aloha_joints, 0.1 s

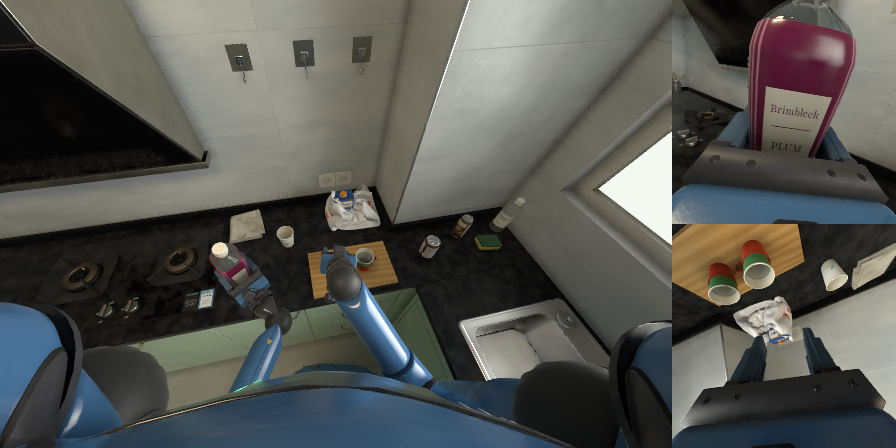R joints -43 -3 127 -25 -83 39, 462 16 293, 72 11 -68, -2 99 14, 52. L joints -15 -26 110 -106 -65 -79, 408 330 294, 66 73 20, 74 -67 -2, 73. Torso joints 827. Base. Head 2 53. Camera 104 3 915, 61 2 -80, 3 -100 0
[-0.260, -0.450, 1.922, -1.846, -1.131, -1.384, 0.78, -0.753, -0.052, 2.222, -0.429, -1.454, 0.681, 0.55, 0.827, 0.000, 0.000, 0.000, 0.029, 0.920]

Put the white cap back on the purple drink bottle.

[-0.163, -0.468, 2.061, -1.697, -1.107, -1.545, 0.74, -0.748, -0.060, 2.186, -0.509, -1.386, 0.250, 0.55, 0.827, 0.000, 0.000, 0.000, 0.029, 0.920]
